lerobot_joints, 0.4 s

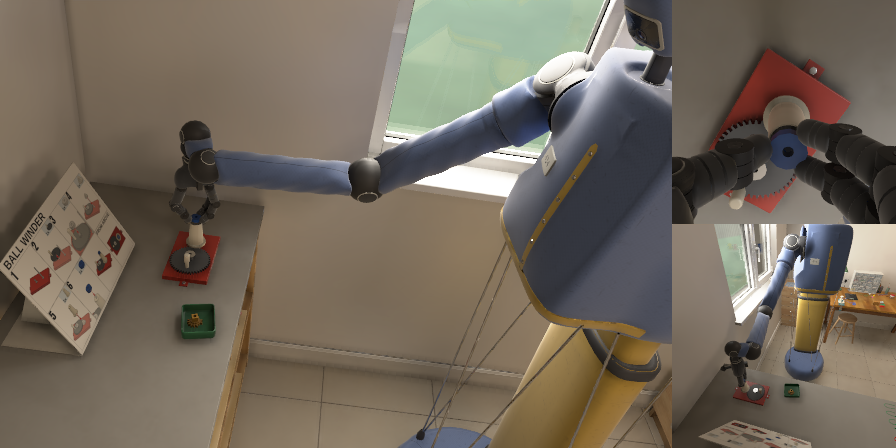R joints 41 16 -20 62 70 -116 93, 922 -404 129, 0 0 -100, -91 -41 0, 16, tips 0 -20 176, 15 19 178, -15 19 178. Torso joints 885. Base. Camera 724 1002 1237, -11 -78 -61, -99 3 14
{"j1.pos": 41.4, "j2.pos": 16.1, "j3.pos": -19.9, "j4.pos": 62.3, "j5.pos": 70.2, "j6.pos": -116.2, "j7.pos": 93.1, "grip.pos": 11, "thumb_x.pos": 0.0, "thumb_y.pos": -20.1, "thumb_z.pos": 175.8, "index_x.pos": 15.2, "index_y.pos": 18.7, "index_z.pos": 177.6, "middle_x.pos": -15.2, "middle_y.pos": 19.0, "middle_z.pos": 177.6, "t1.pos": 884.8, "forward.pos": 0.0, "left.pos": 0.0, "turn_left.pos": 0.0}

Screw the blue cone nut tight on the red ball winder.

{"j1.pos": 41.7, "j2.pos": 16.2, "j3.pos": -19.8, "j4.pos": 62.1, "j5.pos": 70.6, "j6.pos": -116.6, "j7.pos": 129.5, "grip.pos": 1, "thumb_x.pos": 0.0, "thumb_y.pos": -3.4, "thumb_z.pos": 168.6, "index_x.pos": 15.2, "index_y.pos": 6.3, "index_z.pos": 173.1, "middle_x.pos": -15.2, "middle_y.pos": 5.1, "middle_z.pos": 172.4, "t1.pos": 884.4, "forward.pos": 0.0, "left.pos": 0.1, "turn_left.pos": 0.0}
